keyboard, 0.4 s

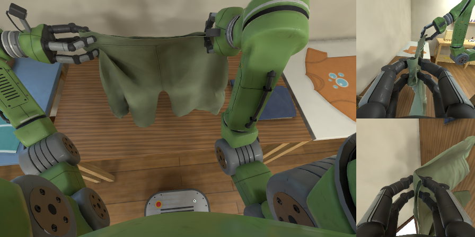R 97 306 417, -13 61 78, 0 79 -62, 0, tips 19 -9 148, 18 7 147, -18 6 148, -18 -8 147. L -228 310 389, 96 16 23, 24 0 -97, 0, tips 18 7 148, 18 -7 147, -18 -7 148, -18 9 148. Base. Head -5 62. Camera 806, 0 88 47, 100 0 0

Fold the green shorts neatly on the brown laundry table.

R> a4
